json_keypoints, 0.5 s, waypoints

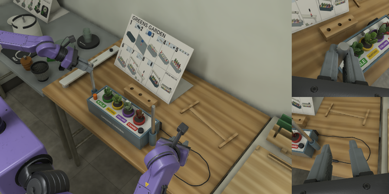R 453 -425 308, 73 30 -62, 37 -93 0, 32. L 518 155 228, 60 -52 -60, -65 -76 1, 15. Base. Camera -16 -757 1133, 47 49 -73, 72 -70 0
{"right": {"points": [365.7, -460.4, 382.5, 443.4, -400.7, 308.5, 462.9, -449.0, 308.3]}, "left": {"points": [445.8, 217.5, 300.8, 506.7, 141.7, 228.3, 529.3, 168.1, 228.1]}, "base": [0.0, 0.0, 0.000]}

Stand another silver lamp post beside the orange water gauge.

{"right": {"points": [365.5, -460.5, 382.5, 443.3, -400.8, 308.6, 462.7, -449.1, 308.4]}, "left": {"points": [445.0, 217.7, 290.6, 510.7, 147.6, 218.1, 523.7, 162.8, 218.0]}}
